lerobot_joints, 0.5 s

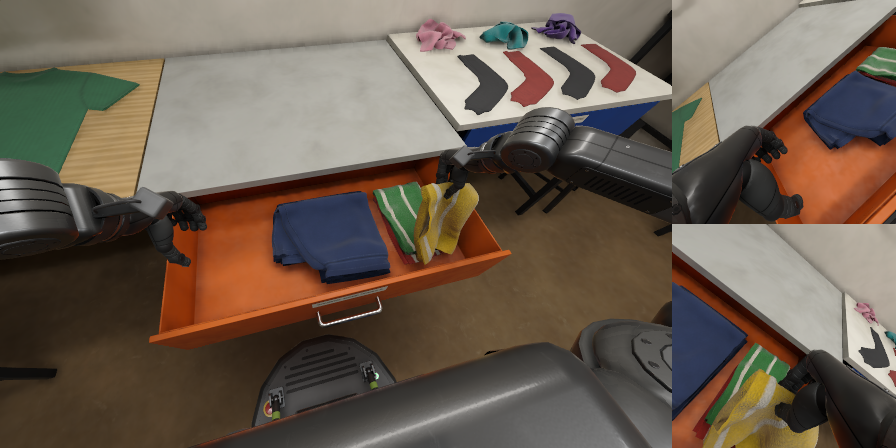R joints 66 86 -66 123 65 -60 43, 419 -366 212, -10 2 -99, 99 0 -10, 4, tips 9 31 124, 21 49 125, 3 51 127, -13 48 122, -27 49 109. L joints 119 62 -111 138 70 -64 73, 376 167 264, -17 -9 -98, -97 19 15, 61, tips 15 -9 124, 21 -85 125, 4 -85 125, -12 -85 121, -28 -87 109. Torso joints 213. Base. Head -14 52. Camera 123 -19 653, 50 -15 -85, -24 -97 3
{"right_j1.pos": 65.7, "right_j2.pos": 86.5, "right_j3.pos": -65.5, "right_j4.pos": 123.3, "right_j5.pos": 65.2, "right_j6.pos": -60.4, "right_j7.pos": 42.8, "right_grip.pos": 4, "right_thumb_x.pos": 9.3, "right_thumb_y.pos": 31.1, "right_thumb_z.pos": 124.0, "right_index_x.pos": 21.4, "right_index_y.pos": 48.5, "right_index_z.pos": 125.0, "right_middle_x.pos": 3.3, "right_middle_y.pos": 50.9, "right_middle_z.pos": 127.2, "right_ring_x.pos": -13.0, "right_ring_y.pos": 47.7, "right_ring_z.pos": 122.0, "right_little_x.pos": -27.5, "right_little_y.pos": 49.0, "right_little_z.pos": 109.4, "left_j1.pos": 118.8, "left_j2.pos": 61.6, "left_j3.pos": -111.5, "left_j4.pos": 137.9, "left_j5.pos": 70.2, "left_j6.pos": -64.0, "left_j7.pos": 73.3, "left_grip.pos": 63, "left_thumb_x.pos": 15.0, "left_thumb_y.pos": -8.9, "left_thumb_z.pos": 124.1, "left_index_x.pos": 21.0, "left_index_y.pos": -84.5, "left_index_z.pos": 125.5, "left_middle_x.pos": 4.2, "left_middle_y.pos": -84.7, "left_middle_z.pos": 125.2, "left_ring_x.pos": -12.4, "left_ring_y.pos": -84.6, "left_ring_z.pos": 121.2, "left_little_x.pos": -27.5, "left_little_y.pos": -86.9, "left_little_z.pos": 109.2, "t1.pos": 213.0, "forward.pos": 0.0, "left.pos": 0.0, "turn_left.pos": 0.0, "pan.pos": -14.2, "tilt.pos": 51.5}

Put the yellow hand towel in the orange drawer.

{"right_j1.pos": 64.6, "right_j2.pos": 79.9, "right_j3.pos": -66.1, "right_j4.pos": 116.8, "right_j5.pos": 62.1, "right_j6.pos": -60.2, "right_j7.pos": 42.5, "right_grip.pos": 0, "right_thumb_x.pos": 20.9, "right_thumb_y.pos": 73.1, "right_thumb_z.pos": 103.3, "right_index_x.pos": 18.0, "right_index_y.pos": 25.6, "right_index_z.pos": 112.4, "right_middle_x.pos": 5.6, "right_middle_y.pos": 35.9, "right_middle_z.pos": 119.1, "right_ring_x.pos": -11.6, "right_ring_y.pos": 42.2, "right_ring_z.pos": 119.3, "right_little_x.pos": -27.2, "right_little_y.pos": 49.2, "right_little_z.pos": 109.3, "left_j1.pos": 118.8, "left_j2.pos": 61.6, "left_j3.pos": -111.5, "left_j4.pos": 137.9, "left_j5.pos": 70.3, "left_j6.pos": -64.0, "left_j7.pos": 73.3, "left_grip.pos": 63, "left_thumb_x.pos": 14.9, "left_thumb_y.pos": -8.9, "left_thumb_z.pos": 124.1, "left_index_x.pos": 21.0, "left_index_y.pos": -84.5, "left_index_z.pos": 125.5, "left_middle_x.pos": 4.1, "left_middle_y.pos": -84.5, "left_middle_z.pos": 125.2, "left_ring_x.pos": -12.4, "left_ring_y.pos": -84.6, "left_ring_z.pos": 121.2, "left_little_x.pos": -27.5, "left_little_y.pos": -86.9, "left_little_z.pos": 109.2, "t1.pos": 213.1, "forward.pos": 0.2, "left.pos": 0.0, "turn_left.pos": 0.0, "pan.pos": -14.2, "tilt.pos": 51.5}
